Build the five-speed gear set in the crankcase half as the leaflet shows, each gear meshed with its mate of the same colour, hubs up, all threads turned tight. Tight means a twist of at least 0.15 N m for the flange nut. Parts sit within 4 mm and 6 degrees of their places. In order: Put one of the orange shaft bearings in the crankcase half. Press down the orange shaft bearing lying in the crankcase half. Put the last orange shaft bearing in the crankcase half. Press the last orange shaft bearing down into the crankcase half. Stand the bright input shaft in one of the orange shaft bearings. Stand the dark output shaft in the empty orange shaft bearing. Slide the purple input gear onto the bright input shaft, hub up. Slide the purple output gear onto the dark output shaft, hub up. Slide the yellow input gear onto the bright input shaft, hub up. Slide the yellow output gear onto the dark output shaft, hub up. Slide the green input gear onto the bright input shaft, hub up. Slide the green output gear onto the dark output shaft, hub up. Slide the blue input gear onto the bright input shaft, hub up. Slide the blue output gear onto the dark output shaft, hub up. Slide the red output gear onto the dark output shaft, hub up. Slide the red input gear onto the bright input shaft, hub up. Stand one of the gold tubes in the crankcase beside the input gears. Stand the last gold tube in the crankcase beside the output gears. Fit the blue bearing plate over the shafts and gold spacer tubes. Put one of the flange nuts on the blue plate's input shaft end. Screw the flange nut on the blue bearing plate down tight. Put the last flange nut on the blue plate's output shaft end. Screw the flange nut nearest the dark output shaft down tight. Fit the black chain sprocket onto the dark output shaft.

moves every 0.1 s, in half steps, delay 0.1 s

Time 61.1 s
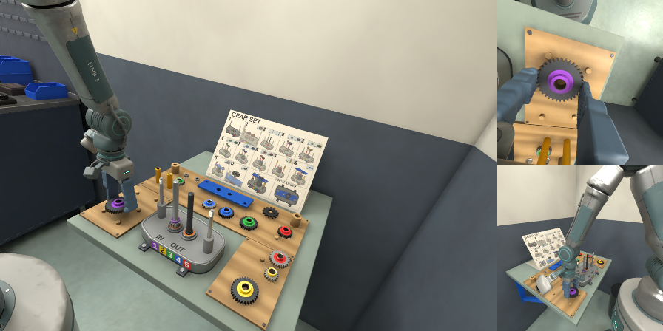C528 R419620393491599504413490548066e417473342

R534394492498512499500
R547400488498518499500
R557406486498522499500
R570418481500528500500
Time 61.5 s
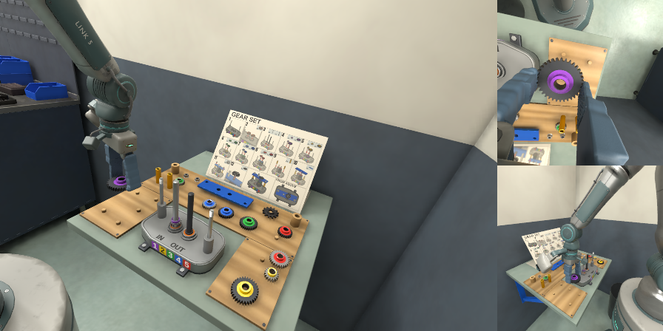C528 R425599392491599505418490556066e417466324

R579430479501532498500
R586444477500534497500
R591456479498536499500
R592470477498538499500
